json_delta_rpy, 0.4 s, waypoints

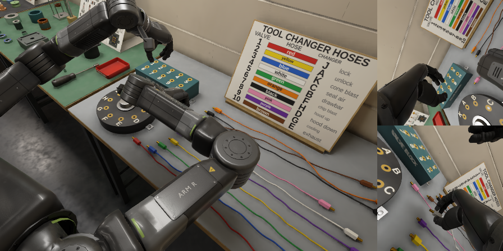R 544 -85 85, 13 -29 -95, 99 -3 14, 12, tips 14 31 125, 24 58 125, 7 58 126, -10 43 56, -22 42 51. L 606 29 239, 16 31 -94, -89 45 0, 27, tips 15 -26 125, 24 -68 125, 6 -67 125, -10 -40 66, -21 -39 60. Base. Camera 53 -390 645, 60 33 -73, 49 -87 0

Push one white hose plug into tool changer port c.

{"right": {"position": {"x": -18.1, "y": 0.7, "z": 22.6}, "rotation": {"roll": -16.0, "pitch": -4.0, "yaw": 9.5}, "grip": 0.00, "thumb": {"thumb_x": 1.0, "thumb_y": 12.0, "thumb_z": -3.0}, "index": {"index_x": -0.9, "index_y": -4.8, "index_z": -1.7}, "middle": {"middle_x": -1.0, "middle_y": -6.0, "middle_z": -3.0}, "ring": {"ring_x": -0.1, "ring_y": 0.3, "ring_z": -0.1}, "little": {"little_x": 0.4, "little_y": 0.0, "little_z": 0.0}}, "left": {"position": {"x": -18.9, "y": -94.6, "z": 1.9}, "rotation": {"roll": -0.2, "pitch": -0.1, "yaw": 0.0}, "grip": 0.27, "thumb": {"thumb_x": 0.0, "thumb_y": -0.7, "thumb_z": -0.5}, "index": {"index_x": 0.0, "index_y": 0.3, "index_z": -0.4}, "middle": {"middle_x": 0.0, "middle_y": -0.3, "middle_z": 0.0}, "ring": {"ring_x": 0.0, "ring_y": 0.0, "ring_z": -0.2}, "little": {"little_x": 0.4, "little_y": -0.2, "little_z": 0.3}}, "base": {"forward": 0.0, "left": -0.1, "turn_left": 0.0}}
